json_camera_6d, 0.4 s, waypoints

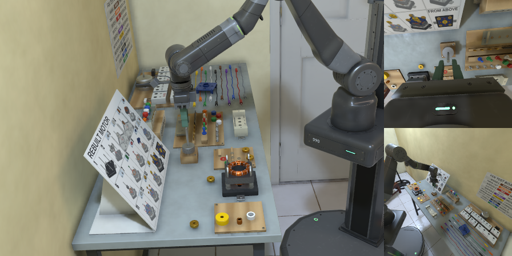R -23 -22 1469, 9 88 48, 4 -48 88, 20. Base. Camera 826, -9 -88 -47
{"arm": {"position": [-0.023, -0.022, 1.469], "rotation": [-0.995, 0.060, 0.075, 0.037, -0.480, 0.877], "gripper": 0.020}, "base": [0.000, 0.000, 0.000]}

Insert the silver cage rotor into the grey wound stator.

{"arm": {"position": [-0.018, 0.016, 1.491], "rotation": [-0.995, 0.060, 0.075, 0.037, -0.480, 0.877], "gripper": 0.020}, "base": [0.000, 0.000, 0.000]}
